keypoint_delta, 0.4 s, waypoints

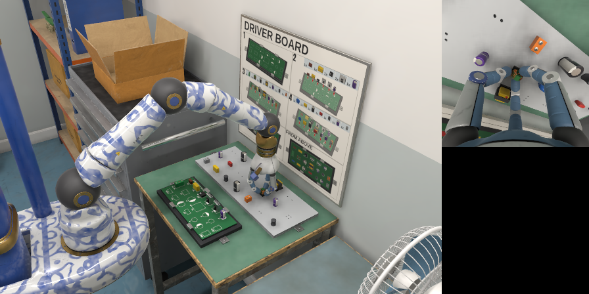R 138 855 1048, 0 100 0, -54 0 84, 17, tips 0 -17 146, 15 8 146, -14 8 146. Base. Camera 879, 0 55 84, 100 1 0

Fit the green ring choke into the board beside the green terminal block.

R500500500491500514509500486t500505500i497498500m503499500 B500500500
